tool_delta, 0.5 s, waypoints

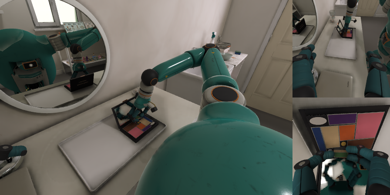R -25 455 532, -21 98 4, -65 -11 -75, 27, tips 0 -24 130, 12 18 130, -12 21 131. L -283 211 198, 44 54 72, 82 8 -57, 126, tips 0 75 145, 12 -74 147, -12 -74 147. Base. Camera 1266, 2 52 85, 100 -4 0

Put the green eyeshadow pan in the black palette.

R504498504501506494485t500502499i500500500m500495498 B500500500
